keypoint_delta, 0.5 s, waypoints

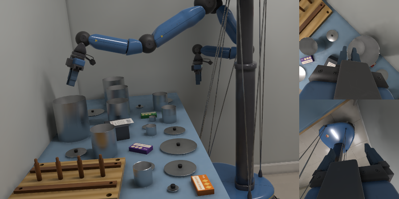R 312 449 2014, 0 100 0, 25 0 97, 94. L -406 269 1384, -35 91 -24, -56 0 83, 18. Base. Camera 574, -2 27 96, 100 8 0

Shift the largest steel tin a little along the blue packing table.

R500529500 L500533500499500500499500500 B500500500
